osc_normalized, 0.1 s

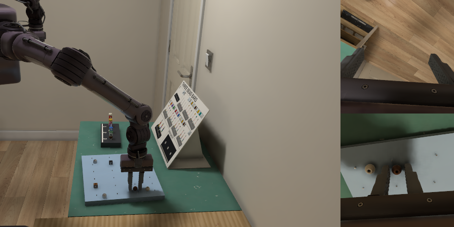R 376 -538 35, 0 0 -100, -90 43 0, 24. L 350 372 320, 0 0 -100, 0 100 0, 110. Base. Camera -267 -1477 764, 59 72 -36, 79 -61 8

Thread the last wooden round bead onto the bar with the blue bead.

[0.000, 0.000, 0.000, 0.000, 0.000, 0.000, 0.99, 0.000, 0.000, 0.000, 0.000, 0.000, 0.000, -1.00, 0.000, 0.000, 0.000]
